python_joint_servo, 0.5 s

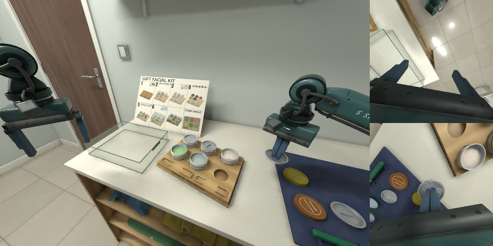R joints 93 60 -75 106 -84 106 -82, 432 -290 113, 0 -1 -100, 77 64 0, 1. L joints 143 65 -125 105 -67 99 -115, 399 350 174, 0 0 -100, -50 87 1, 110. Torso joints 248. Base. Camera 120 1 402, 87 1 -49, 1 -100 0
right.servo_j([1.621, 1.045, -1.317, 1.857, -1.469, 1.851, -1.437])
right.gripper.move(0.001)
left.servo_j([2.490, 1.139, -2.187, 1.836, -1.174, 1.720, -2.008])
left.gripper.move(0.110)
torso.move(0.248)
base.move(0.000, 0.000, 0.000)

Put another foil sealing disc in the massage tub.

right.servo_j([1.697, 0.677, -1.437, 1.601, -1.474, 1.778, -1.554])
right.gripper.move(0.000)
left.servo_j([2.493, 1.137, -2.185, 1.832, -1.170, 1.724, -2.009])
torso.move(0.246)
